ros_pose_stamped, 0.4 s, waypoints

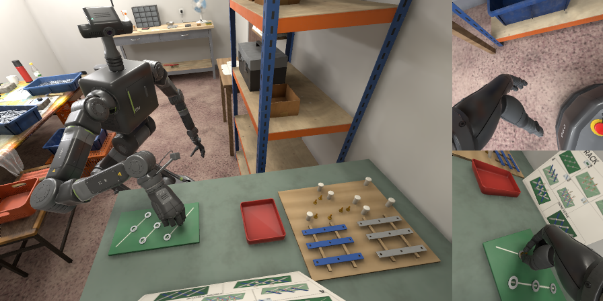R 460 -447 877, 0 0 -100, 86 -51 0, 0, tips 15 38 124, 16 56 125, 6 43 72, -10 40 64, -21 39 58. L 102 400 347, -26 -48 -84, -57 -62 53, 96, tips 15 12 123, 21 -106 124, 4 -106 125, -13 -107 122, -28 -104 102. Base. Camera 744 -749 1472, -24 72 -65, 96 27 -6
right_pose: {position: {x: 0.4604, y: -0.4467, z: 0.8769}, orientation: {x: -0.868, y: -0.496, z: 0.001, w: 0.001}}
right_gripper: {position: 0.0000}
right_thumb: {thumb_x: 0.0152, thumb_y: 0.0381, thumb_z: 0.1242}
right_index: {index_x: 0.0161, index_y: 0.0560, index_z: 0.1253}
right_middle: {middle_x: 0.0063, middle_y: 0.0434, middle_z: 0.0725}
right_ring: {ring_x: -0.0098, ring_y: 0.0401, ring_z: 0.0642}
right_little: {little_x: -0.0209, little_y: 0.0393, little_z: 0.0584}
left_pose: {position: {x: 0.1025, y: 0.4000, z: 0.3472}, orientation: {x: 0.900, y: -0.330, z: -0.043, w: 0.281}}
left_gripper: {position: 0.0960}
left_thumb: {thumb_x: 0.0151, thumb_y: 0.0120, thumb_z: 0.1231}
left_index: {index_x: 0.0211, index_y: -0.1057, index_z: 0.1242}
left_middle: {middle_x: 0.0040, middle_y: -0.1062, middle_z: 0.1253}
left_ring: {ring_x: -0.0125, ring_y: -0.1069, ring_z: 0.1215}
left_little: {little_x: -0.0281, little_y: -0.1044, little_z: 0.1022}
base: {forward: 0.0000, left: 0.0000, turn_left: 0.000}

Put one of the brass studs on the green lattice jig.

right_pose: {position: {x: 0.4603, y: -0.4463, z: 0.8744}, orientation: {x: -0.868, y: -0.496, z: 0.002, w: 0.001}}
right_gripper: {position: 0.0005}
right_thumb: {thumb_x: 0.0150, thumb_y: 0.0392, thumb_z: 0.1235}
right_index: {index_x: 0.0160, index_y: 0.0552, index_z: 0.1246}
right_middle: {middle_x: 0.0063, middle_y: 0.0433, middle_z: 0.0726}
right_ring: {ring_x: -0.0099, ring_y: 0.0402, ring_z: 0.0648}
right_little: {little_x: -0.0206, little_y: 0.0393, little_z: 0.0585}
left_pose: {position: {x: 0.1024, y: 0.4000, z: 0.3472}, orientation: {x: 0.900, y: -0.330, z: -0.044, w: 0.282}}
base: {forward: 0.0003, left: 0.0000, turn_left: 0.000}
